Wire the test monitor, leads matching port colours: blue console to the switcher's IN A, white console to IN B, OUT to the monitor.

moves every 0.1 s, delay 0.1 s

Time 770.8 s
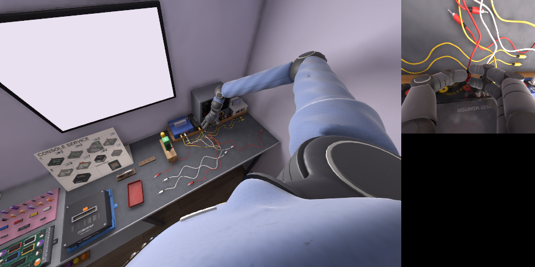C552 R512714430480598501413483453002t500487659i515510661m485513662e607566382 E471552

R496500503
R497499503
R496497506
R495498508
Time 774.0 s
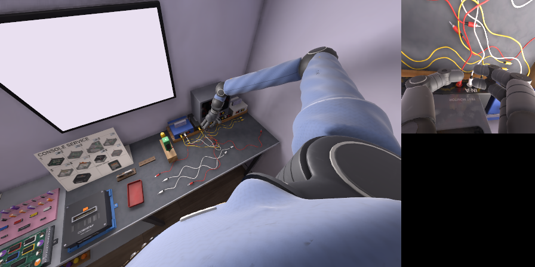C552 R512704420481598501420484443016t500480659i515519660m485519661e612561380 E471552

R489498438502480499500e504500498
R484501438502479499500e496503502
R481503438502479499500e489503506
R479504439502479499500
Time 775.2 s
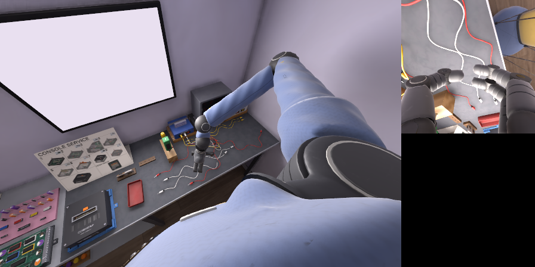C552 R489708342487599497500497400016t500480659i515519660m485519661e586569391 E471552

R482516448502479499500
R487525462502483499500
R493531479501487499500e485533495
R498528490501492500500e507533491
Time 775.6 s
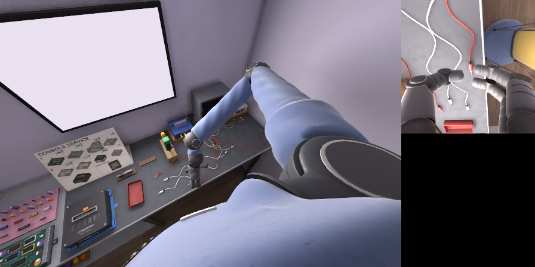C552 R483717323490599497528500404016t500480659i515519660m485519661e564580394 E471552

R500520497501496500500e513525492
R501510499500498500500e509510496
Re506501499
hold
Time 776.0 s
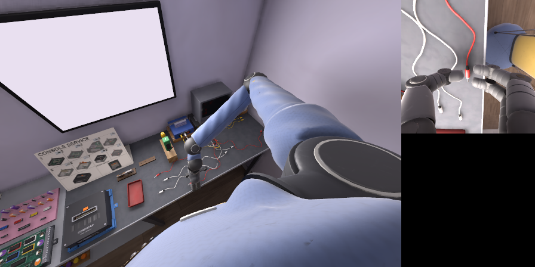C552 R482725322490599497534500406016t500480659i515519660m485519661e564591391 E471552

hold
R499500499500497500500
R499502499500493500500
R499503499500492500500
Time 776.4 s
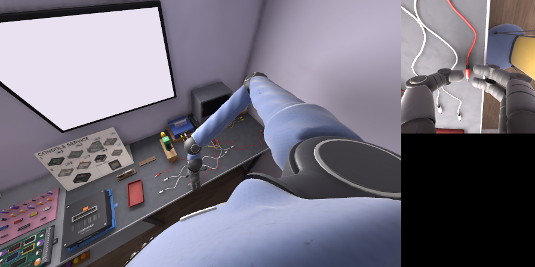C552 R482725322490599496537500407016t500480659i515519660m485519661e564591391 E471552

R499503499500493500500
R499504499500496500500
R499506499
R500506498
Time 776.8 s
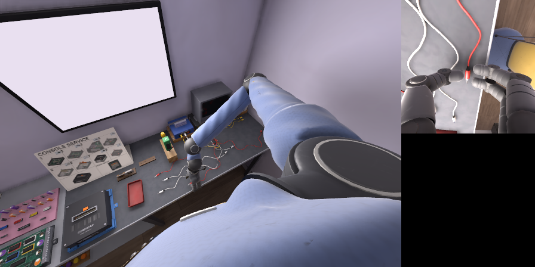C552 R482727322491599495545500411016t500480659i515519660m485519661e564591391 E471552

R500505498
R500504499
R499503499
R499501499
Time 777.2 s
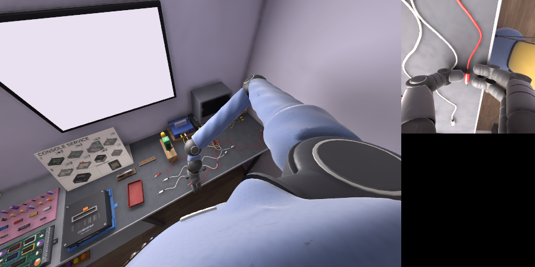C552 R482730322491599495545500410016t500480659i515519660m485519661e564593390 E471552

hold
Ri500499500
R500499499
Rt500504500i500496500m500495500
R500498499t500505500i500495501m500494500
R500497499501501500500i500495500
Rt500504500i500495500m500494499
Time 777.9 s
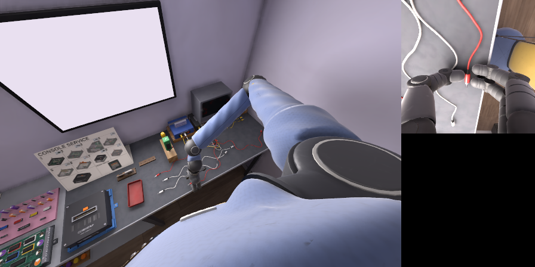C552 R482730322490599495545500410010t500483659i515516660m485516661e564594390 E471552

R499498498500502500500t500503500i500494500m500494500
Rt500504500i500495500
R500499499500501500500t500499499i500495500m500500499
Rt500507496i500495497m500493496
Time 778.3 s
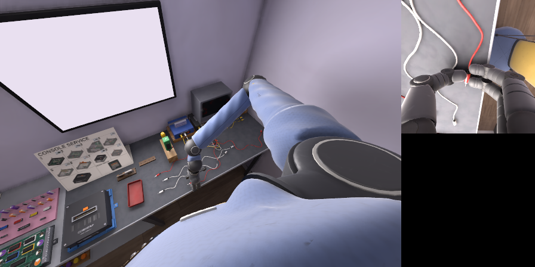C552 R482730322490599496542500409003t500485660i515510661m485512662e564594390 E471552

Rt500514491i500490493m500487492
Rt500519488i500486491m500483491
Rm500483490
R499498498
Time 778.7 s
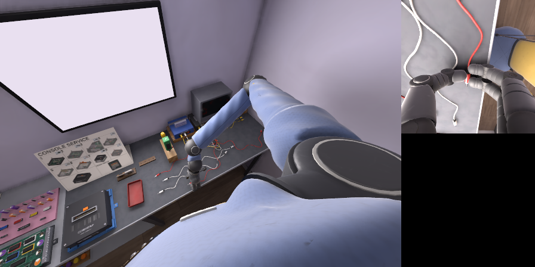C552 R482730322490599496542500409002t500486659i515509661m485512661e564594390 E471552

R499494499500501500500
R499486501500502500500m500482490e504489503
R499474503500503500500e505480505
R499464507500505500500e509474506
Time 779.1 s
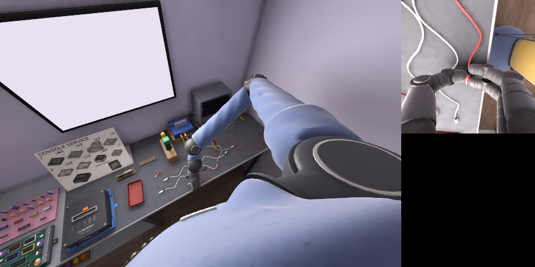C552 R482727322490599496541500409002t500486659i515509661m485512661e564592391 E471552

R499456517499510500500e518466506
R498455529498517500500e527462505
R497468542497525500500e534470500
R497486551496530500500e536481496
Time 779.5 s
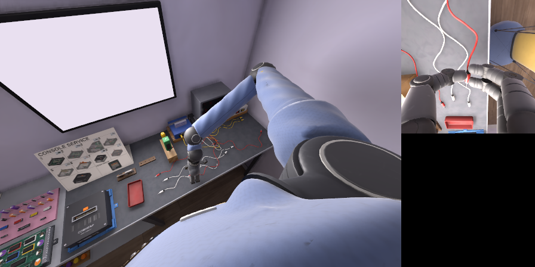C552 R481710330488599496526499403002t500486659i515509661m485512662e571578393 E471552

R496496556496532501500e535487494
R496499555496532501500e529493493
R496499555496532501500e525496493
R496498555497532501500e521497494
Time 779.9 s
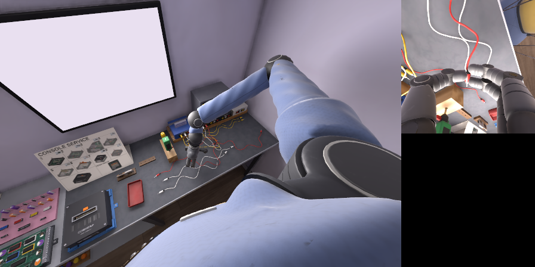C552 R480707354485599496479493402002t500486659i515509661m485512662e583572391 E471552

R496498555497533501500e517498495
R497499554497532501500e512500496
R496502557497531501500e508503497
R496505558497529501500e502503499
